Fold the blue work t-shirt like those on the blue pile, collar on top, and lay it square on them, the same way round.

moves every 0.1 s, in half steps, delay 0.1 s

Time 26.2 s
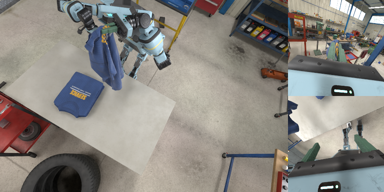C566 R449727451534592483434537566110e379704512 L471624380416492447446500584008e562690397

R499482496497522478500
R498482494497522478500
R498482494497520478500
R498480494499520477500
R494478496499520477500
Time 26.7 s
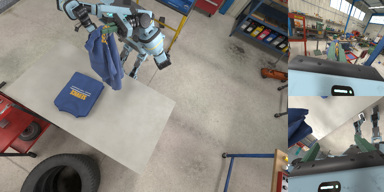C566 R448721449549582471460551576110e375708520 L471624380416492447446500584008e562690397

R492478496499520477500
R491476497499520477500
R491478499501518478500
R496486499502510487500
R497494499501504496500
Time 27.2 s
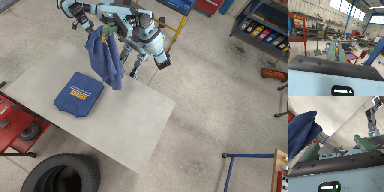C566 R446716449558572462483556581110e373711525 L471624380416492447446500584008e562690397

hold
R500500500
hold
R497492499499506492500
R493482498499514484500
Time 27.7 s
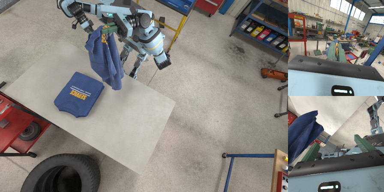C566 R446715449559570461487557581110e372711526 L471624380416492447446500584008e562690397

R489478497499518477500
R489476497501520477500
R487474500501518477500e496504531
R485472501501516477500
R484472501501516477500
